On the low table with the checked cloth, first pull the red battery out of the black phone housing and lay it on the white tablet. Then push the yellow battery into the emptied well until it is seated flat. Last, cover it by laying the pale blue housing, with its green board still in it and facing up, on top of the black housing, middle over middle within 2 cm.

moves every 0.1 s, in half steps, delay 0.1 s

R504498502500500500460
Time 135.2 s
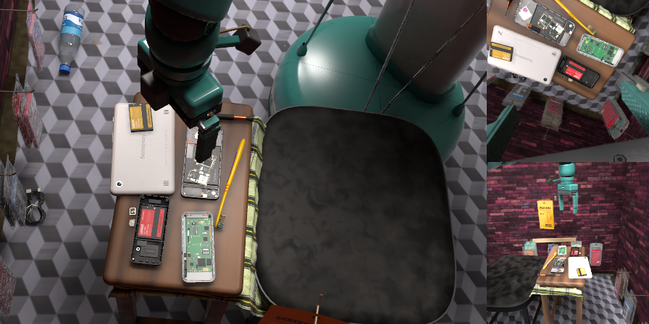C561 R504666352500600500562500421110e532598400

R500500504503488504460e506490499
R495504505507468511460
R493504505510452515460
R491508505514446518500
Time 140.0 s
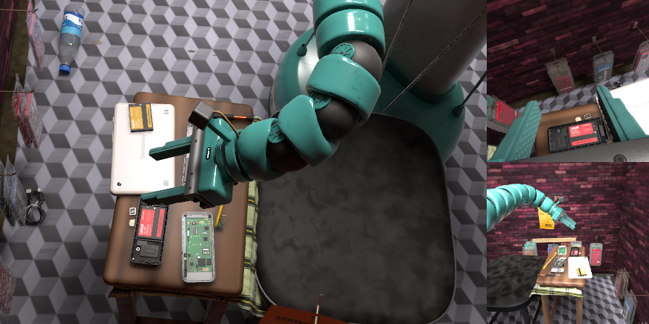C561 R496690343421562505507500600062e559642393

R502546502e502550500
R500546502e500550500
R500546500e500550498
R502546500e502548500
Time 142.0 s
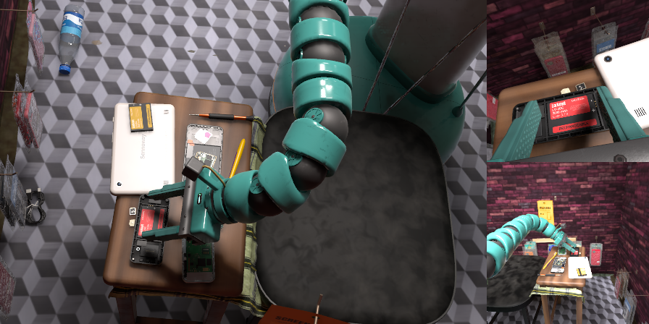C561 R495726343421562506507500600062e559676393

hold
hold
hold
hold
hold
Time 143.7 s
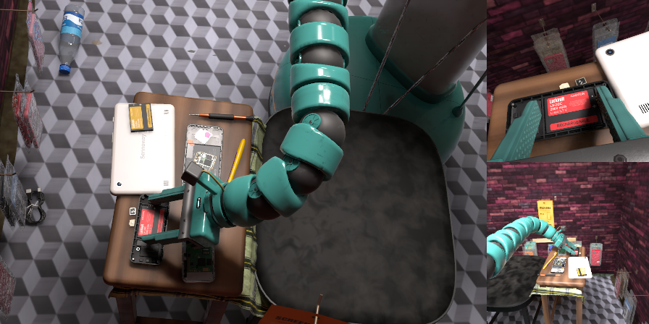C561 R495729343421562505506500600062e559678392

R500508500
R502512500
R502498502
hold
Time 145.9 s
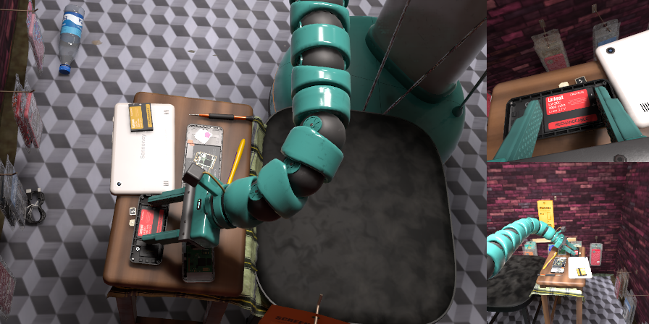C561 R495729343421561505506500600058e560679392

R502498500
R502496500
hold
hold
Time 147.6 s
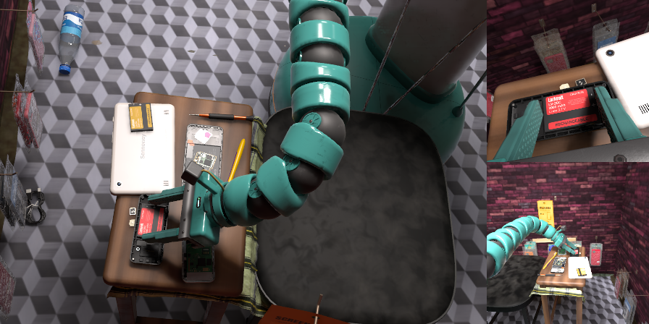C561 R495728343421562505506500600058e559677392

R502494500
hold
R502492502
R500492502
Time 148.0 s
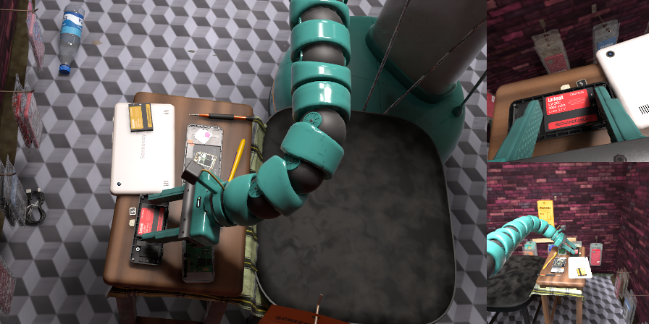C561 R495727343421562505506500600058e559677392

R500492502
hold
hold
hold
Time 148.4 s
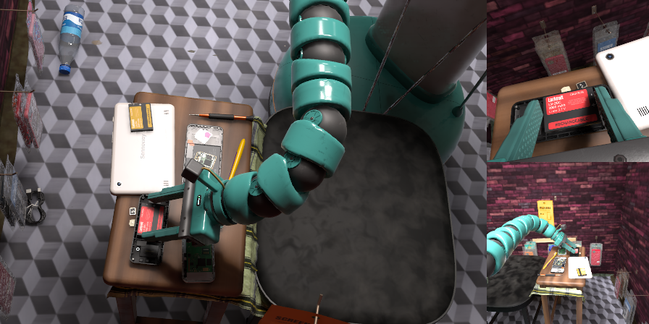C561 R495726343421562505506500600058e559676393

R502498500
Re504534500
Re506552503
Re510552501
Re512538497
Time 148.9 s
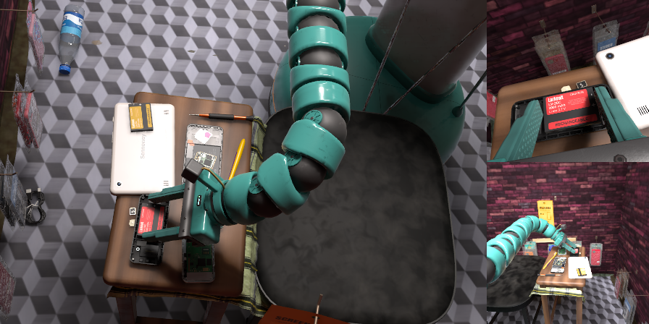C561 R495726343422562505506500600058e560681393

Re515534494
Re517532494
R500498500e517528492
Re515520492
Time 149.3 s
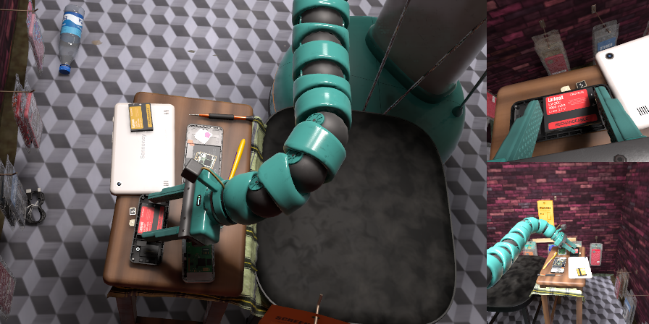C561 R495726343422562505507500600058e562689392

hold
hold
hold
hold
hold
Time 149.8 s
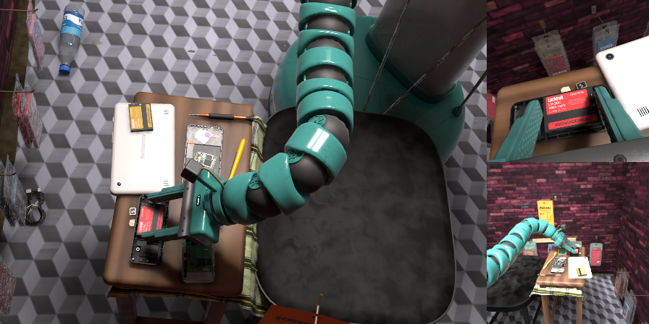C561 R495726343421562505506500600058e564691391

R501486512
R499476528
R494482554500500502500
R489494575e509562545
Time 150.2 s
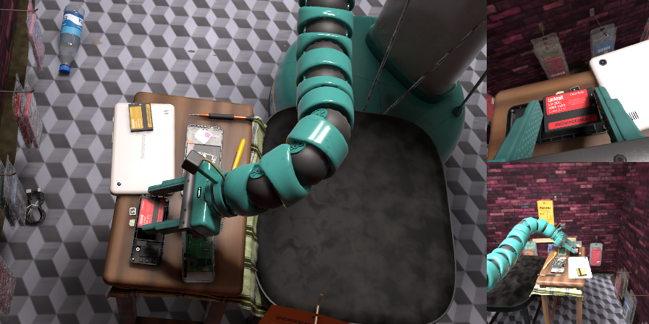C561 R495723346421562505506500600058e565694393

R489502589e512558552
R489500591e520552549
R491506573e520546535
R492516547
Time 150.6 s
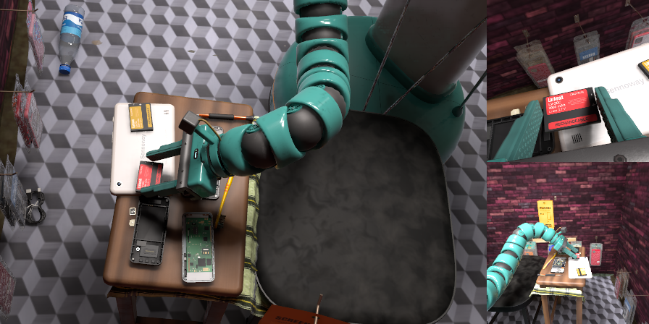C561 R493724364421561504506500600058e568706403

R495518522
R499512508
R502506502
hold
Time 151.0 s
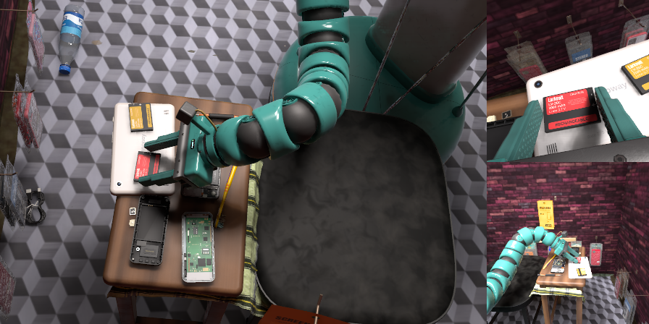C561 R492727368421561505506500600058e570712406

hold
R500498500500500500508
hold
hold
hold
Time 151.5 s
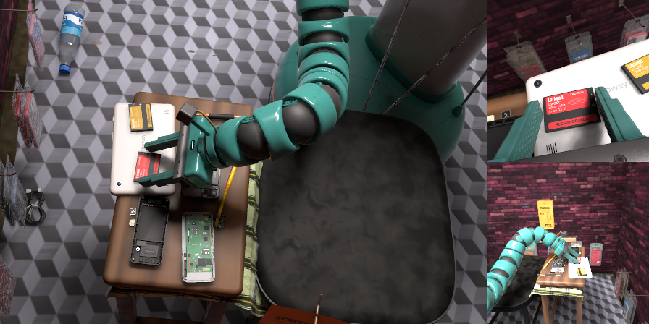C561 R492727368421561505506500600058e570712406

hold
R502490504
R501474512500498498500
R496472534500490498500
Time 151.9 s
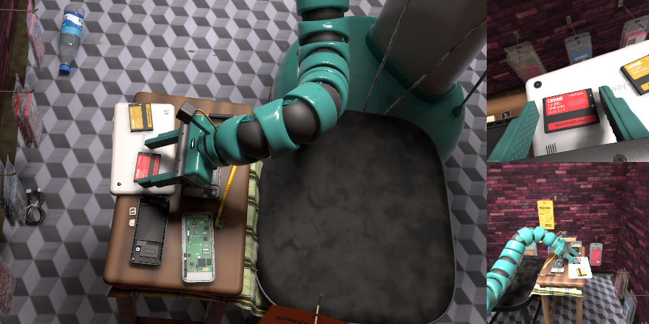C561 R492726369421561505506500600066e570712406

R488482565500482498500
R484496587500478496500
R483496593500478496500
R486502583500482498500
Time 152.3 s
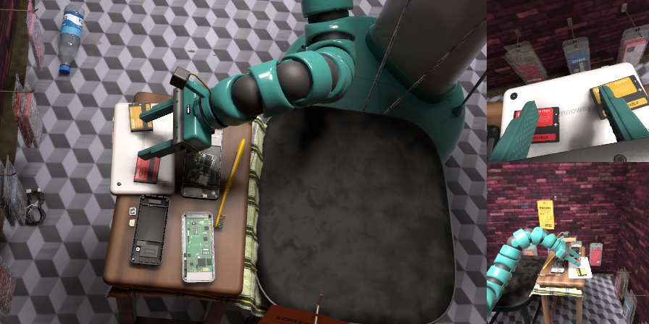C561 R489723382423564494493500600066e573714413

R491506561502486500500
R493508537502492500500
hold
hold
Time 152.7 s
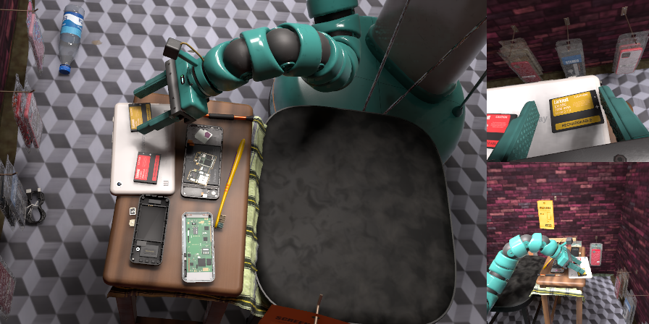C561 R487724393424564487484500599066e575717420

hold
R502498500
hold
hold
R500504502
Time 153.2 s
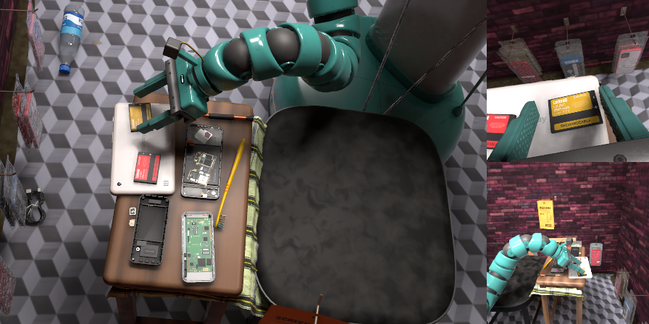C561 R487724393424564488484500599066e575717420

R500510504500498500500
R500514504
R500516502
R500512500
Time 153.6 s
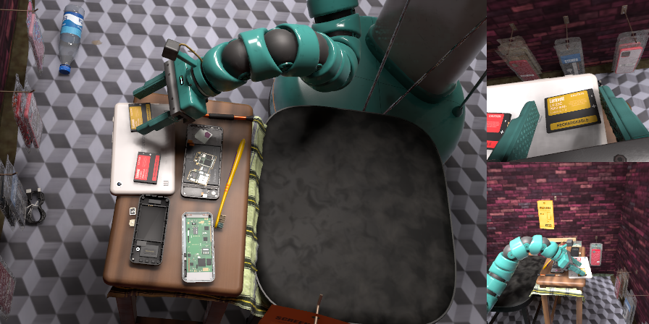C561 R487727394424564487483500599066e575718421

hold
hold
R502498500500500500497
hold
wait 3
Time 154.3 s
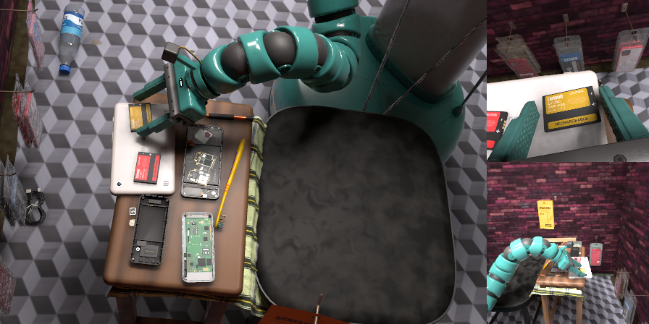C561 R487728394424564487483500599066e575719422

R500498500500500500497
hold
R502498500500500500497
hold
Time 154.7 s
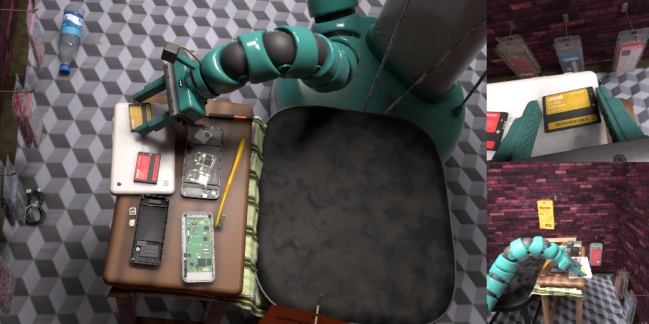C561 R486728394424564487483500599060e575719421

R502498500500500500497
hold
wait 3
R500482498
R503466492
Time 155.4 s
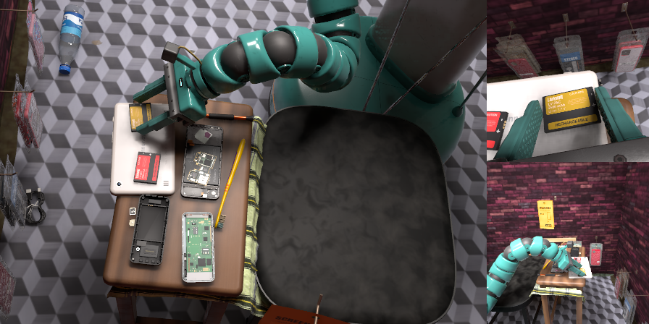C561 R487728394425564487483500599058e575719421

R508466467497504506500
R512478437497510510500
R516488413495512511500
R518492403495512511500
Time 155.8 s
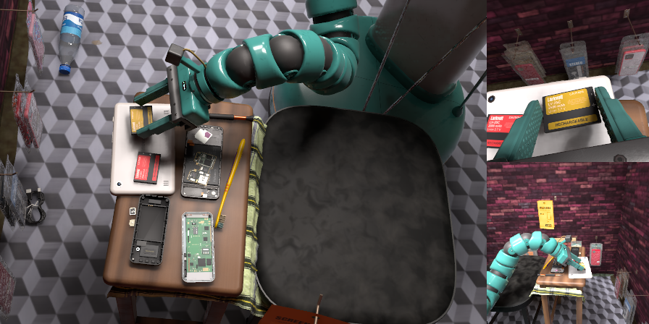C561 R488723387422562489487500599058e575716417

R520498402493512511500
R518496401493512511500
R520498404493512511500
R519496406492512513500
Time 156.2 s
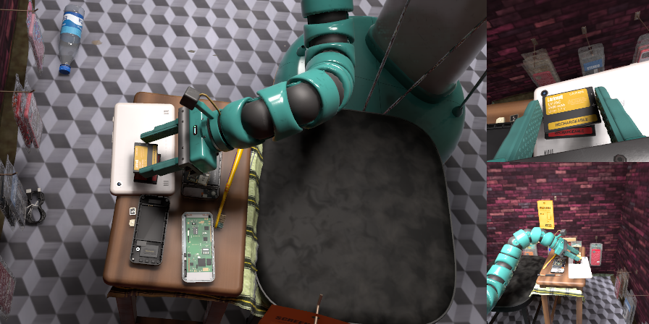C561 R491722367417555495496503600058e573714409

R518498414493510511500
R515498425493510509500
R510510447495506505500
R507520473
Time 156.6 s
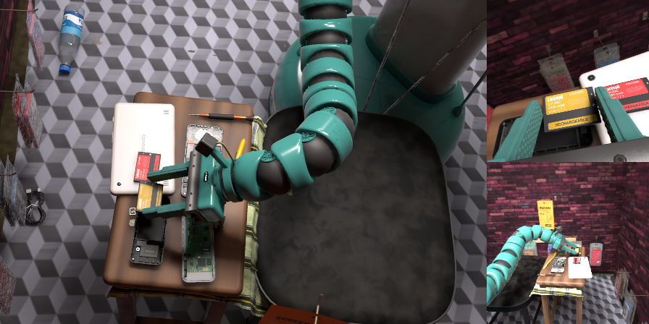C561 R495722349412548500504507600058e571706398

R503518490498500502500
hold
hold
hold
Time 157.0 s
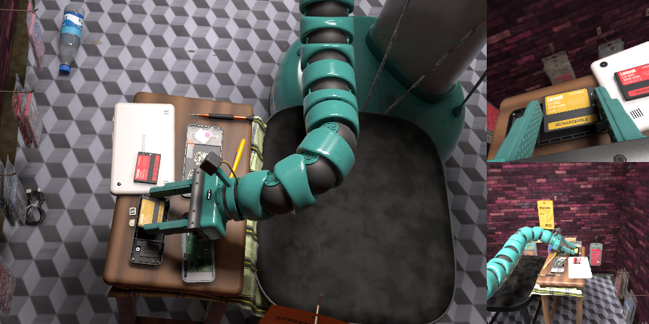C561 R495726346411546501506508599058e571705396

hold
R500498496
R499498492
R499498490
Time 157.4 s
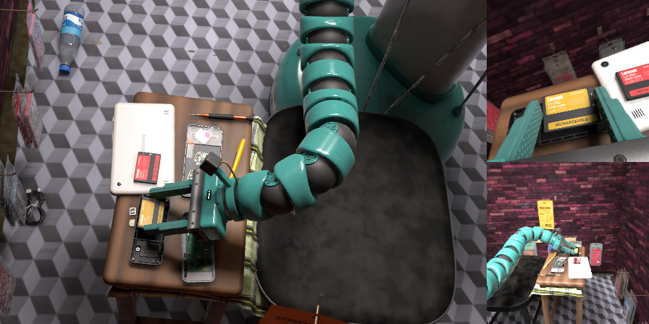C561 R495725345411546501506508599058e570705396

R501500490
R501504492500500498500
R500506496
R500504498
